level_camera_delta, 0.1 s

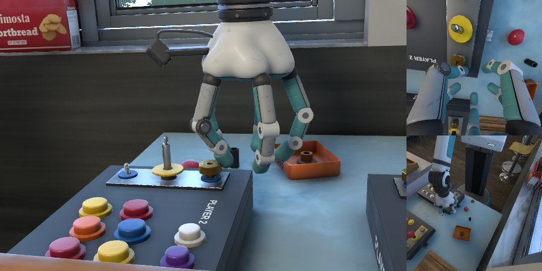R 44 175 521, 0 100 0, 85 0 53, 55, tips 0 -32 145, 35 -11 147, 22 30 146, -22 30 146, -35 -12 146. Base. Camera 1050, -1 28 96, 100 5 0

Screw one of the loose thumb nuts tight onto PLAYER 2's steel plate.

R492501479500500500502t500498501i500500500m500500500r500500500l499500500
